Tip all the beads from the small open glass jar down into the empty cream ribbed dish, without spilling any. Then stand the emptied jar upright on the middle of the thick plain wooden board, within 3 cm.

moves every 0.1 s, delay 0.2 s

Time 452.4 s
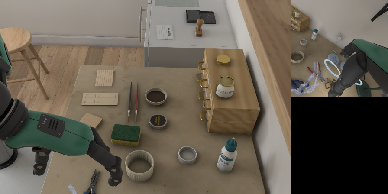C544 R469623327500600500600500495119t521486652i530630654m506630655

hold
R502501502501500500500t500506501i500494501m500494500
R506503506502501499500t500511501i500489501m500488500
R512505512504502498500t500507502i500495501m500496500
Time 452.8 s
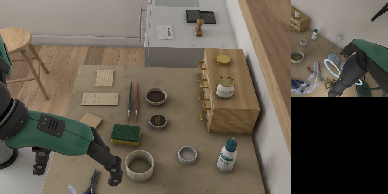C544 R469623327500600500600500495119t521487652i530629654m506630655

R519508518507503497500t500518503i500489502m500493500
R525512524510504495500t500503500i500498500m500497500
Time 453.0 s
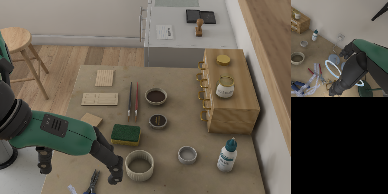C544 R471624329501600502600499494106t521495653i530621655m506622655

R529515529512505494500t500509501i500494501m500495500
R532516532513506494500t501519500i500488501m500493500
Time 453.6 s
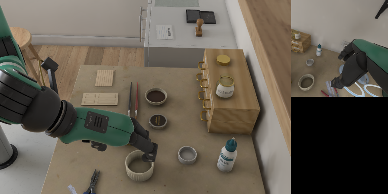C544 R489632347513596525598492483079t522513656i530610657m506615655

R533516534514506493500
R532516534514506493500
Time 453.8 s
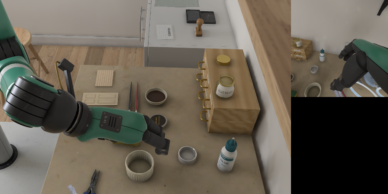C544 R496636355518592534597490477088t522506655i530614656m506615655

R532517534514506493500
R532517534514506493500
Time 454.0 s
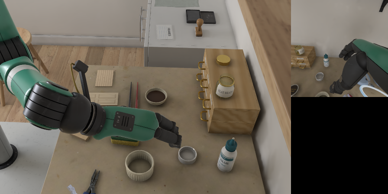C544 R506640365525586545595488470099t521499653i530618655m506618655

R531516535515506494500
R531516535515506494500
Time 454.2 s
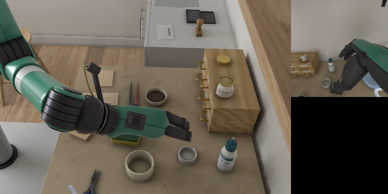C544 R513644373532579553593487465100t521498653i530618655m506618655

R531516536514507493500
R531516537514507493500
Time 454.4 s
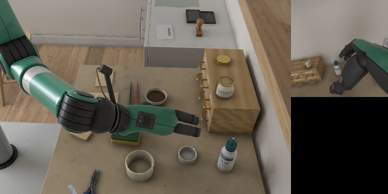C544 R521647381537571560590487459100t521498653i530618655m506618655

R531516537514507494500
R531516536514507494500
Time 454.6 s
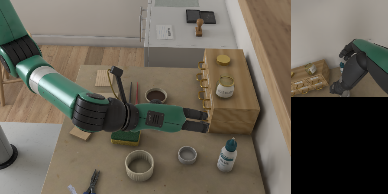C544 R528650389544562565587488453100t521498653i530618655m506618655

R530516538515507494500
R529514537514507495500
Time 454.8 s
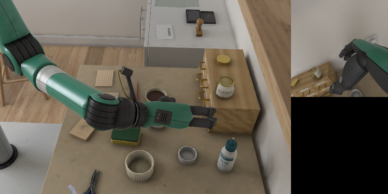C544 R535653398549553569585490448100t521498653i530618655m506618655

R528513536513507495500
R524511532512507496500
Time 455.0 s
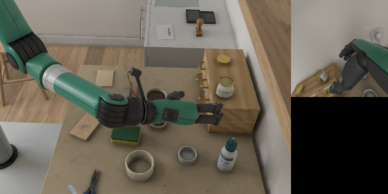C544 R542656406555542572582493443100t521498653i530618655m506618655

R520510527510506497500
R515506520507504498500
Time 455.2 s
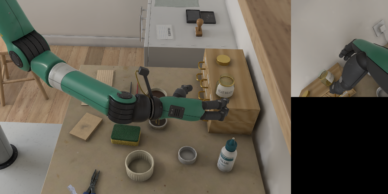C544 R547658412558535573579495439100t521498653i530618655m506618655

R509504513504503498500
R504502506502502499500
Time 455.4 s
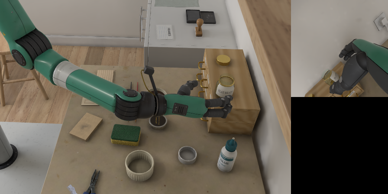C544 R551660418562528573576498435100t521498653i530618655m506618655

R502501502
hold
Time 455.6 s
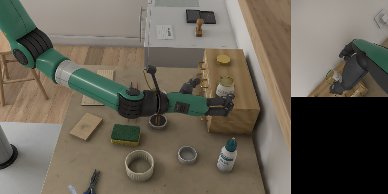C544 R554660421564525572575500434100t521498653i530618655m506618655

hold
R502501503t500504500i500497500m500497500
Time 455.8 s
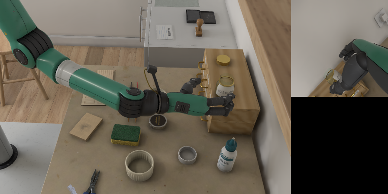C544 R554661422565524572574500433100t521498653i530618655m506618655

R505502507t500510500i500491500m500491500
R510505512t500512500i500488500m500488500
R515508516t500504500i500498500m500499500
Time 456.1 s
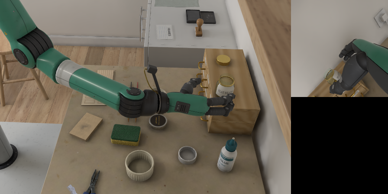C544 R554661422565524572574500433099t521498653i530618655m506618655

R517510519t500516500i500491500m500496500
R517510518t500503500i500497500m500496500
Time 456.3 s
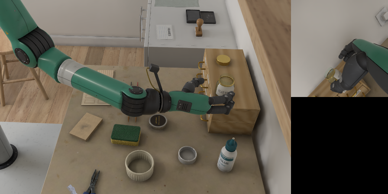C544 R556661424565524572574500433087t521504653i530612655m506613655

R515510517t500511500i500492500
R513508515t500496500i500501500
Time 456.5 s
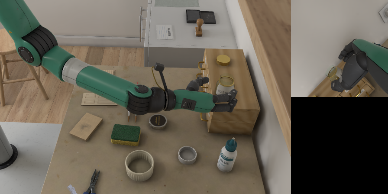C544 R560664429565524572575500433079t521510653i530608655m506611655

R509507511t500496500
R508506509
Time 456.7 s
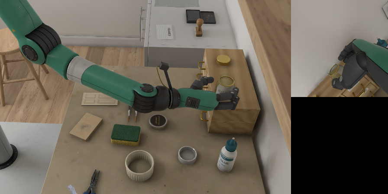C544 R564666433565524572575500433069t521515653i530604655m506606655

R506504506
R503502504
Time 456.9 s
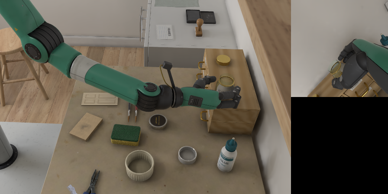C544 R566668435565524572575500433068t521515653i530603655m506605655

R501501502
R500501500500499500500
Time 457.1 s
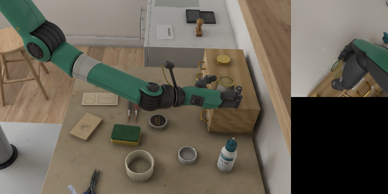C544 R567669437565524572574500433073t521512653i530605655m506605655

R500500500
hold
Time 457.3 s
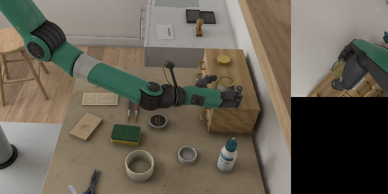C544 R568669437565524572574500433073t521512653i530605655m506605655

hold
hold
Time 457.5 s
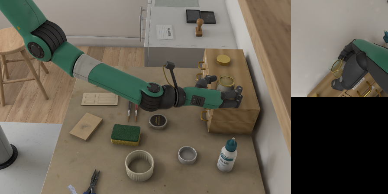C544 R568669437564524573575500434073t521512653i530605655m506605655

Rt500505500i500496500m500495500
hold
Rt500505500i500496500m500495500
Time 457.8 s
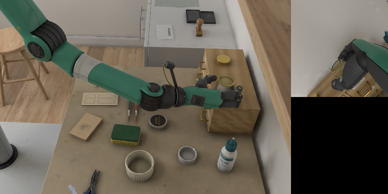C544 R568669438564524573575500434073t521512653i530605655m506605655

Rt500504500i500495500m500495500
Rt500504500i500495500m500495500
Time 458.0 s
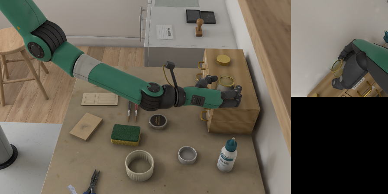C544 R568669438564524573575500434065t521515653i530601655m506601655

Ri500495500m500495500
Rt500504500i500495500m500495500
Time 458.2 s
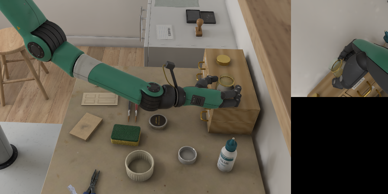C544 R568669438564524573575500434061t522518653i530599655m506598655

Rt500499500i500494500m500500499
Ri500494500m500501500
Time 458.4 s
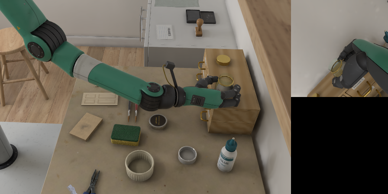C544 R568669438564524573575500434057t522519653i530596655m506596655

Ri500494500
Rt500505500i500497500m500498500
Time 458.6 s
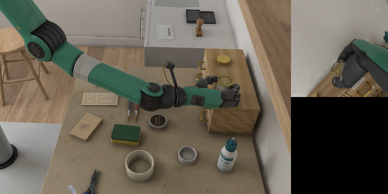C544 R568669438564524573575500434055t522519653i530593655m506595655

Rt501518498i500491498m500494499
Rt502530495i500484496m500491498
Rt502532493i500481495m500491497
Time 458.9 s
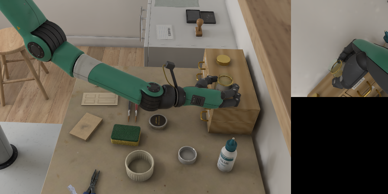C544 R568669437564524573575500434055t521517653i530590655m506596655

Rt502532492i499479494m500488497
Rt502531493
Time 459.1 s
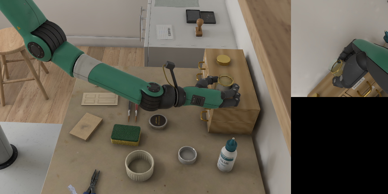C544 R568669438564524573575500434051t522521653i530590655m506594654

Ri499479495
hold
